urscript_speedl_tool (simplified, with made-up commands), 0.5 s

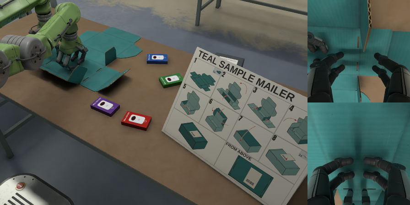R -354 710 1032, -13 99 10, -54 1 -84, 20, tips 18 -18 131, 18 18 130, -18 18 131, -18 -18 131. L -443 675 1095, 0 100 0, -84 0 54, 73, tips 18 45 146, 18 -44 147, -18 -44 147, -18 44 147. Base. Camera 1494, 0 67 74, 100 0 0

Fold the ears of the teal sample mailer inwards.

right: speedl(in_tool([0.000, 0.000, 0.000, 0.00, 0.00, 0.00]), a=5)
right: rq_move(166)
right: set_thumb([0.000, 0.000, 0.000])
right: set_index([0.000, 0.000, 0.000])
right: set_middle([0.000, 0.000, 0.000])
right: set_ring([0.000, 0.000, 0.000])
left: speedl(in_tool([-0.140, 0.009, -0.034, 0.00, 0.00, 0.00]), a=5)
left: rq_move(109)
left: set_thumb([0.000, 0.000, 0.000])
left: set_index([0.000, 0.000, 0.000])
left: set_middle([0.000, 0.000, 0.000])
left: set_ring([0.000, 0.000, 0.000])
set_base([0.000, 0.000, 0.000])
